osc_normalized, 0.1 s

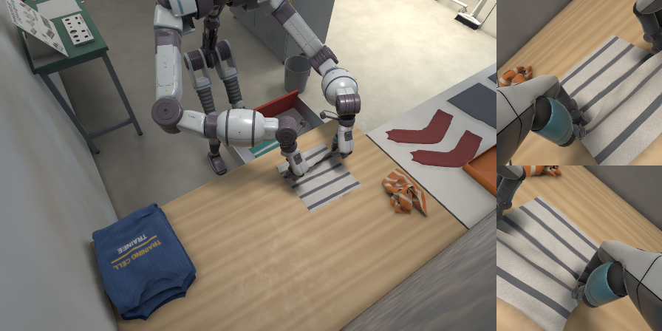R 771 -42 861, -29 -3 -96, 95 9 -29, 0, tips 25 55 153, 24 71 156, 6 55 152. L 781 188 861, -29 5 -96, -94 17 30, 0, tips 19 -51 153, 31 -61 154, 5 -60 154. Base. Camera 1301 -560 1971, -49 28 -83, 50 87 0

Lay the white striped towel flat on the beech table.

[0.025, -0.001, -0.037, -0.007, 0.041, -0.001, 0.99, 0.000, 0.000, 0.000, 0.000, 0.000, 0.000, 0.000, 0.000, 0.000, 0.023, 0.000, -0.034, 0.015, 0.042, 0.001, 1.00, 0.000, 0.000, 0.000, 0.000, 0.000, 0.000, 0.000, 0.000, 0.000, 0.000, 0.000, 0.000]
